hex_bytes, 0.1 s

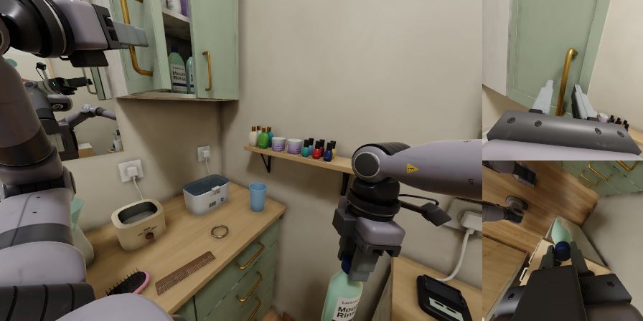R 216 289 234, 0 100 0, 6 0 100, 30. L -216 -127 371, 24 -22 95, 97 1 -25, 38. Head 43 18. Camera 475, 0 31 95, 100 0 0

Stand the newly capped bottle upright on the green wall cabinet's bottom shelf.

800800800800800800E5F82A83277A800800800993800800
